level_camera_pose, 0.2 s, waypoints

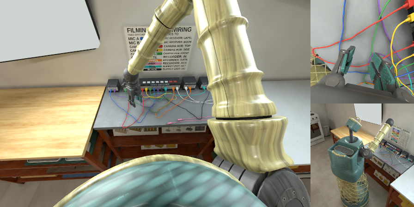R -138 631 572, -1 100 0, 65 0 76, 50. Base. Head -24 49. Camera 702, 0 75 66, 100 0 0
R466658393499600500565500576050 B500500500 E500500

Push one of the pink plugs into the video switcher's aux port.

R479658385500600499549500587050
